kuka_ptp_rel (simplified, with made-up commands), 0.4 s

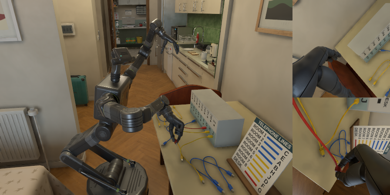R joints 118 51 -106 125 54 -102 36, 472 -305 908, -2 -77 -63, 94 20 -26, 0, tips 14 37 124, 17 57 126, 7 45 63, -10 42 56, -22 42 51. L joints 155 52 -83 87 101 -112 38, 399 298 1266, 0 0 -100, -100 0 0, 96, tips 15 12 123, 21 -106 124, 4 -106 125, -13 -107 122, -28 -104 102. Torso joints 179. Base. Camera 462 -1211 1557, -15 90 -40, 99 15 -2

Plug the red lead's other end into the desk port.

R: PTP_REL {A1 3.77, A2 -3.10, A3 3.58, A4 -4.68, A5 11.76, A6 3.76, A7 -25.22}
R: GRIP(0.2)
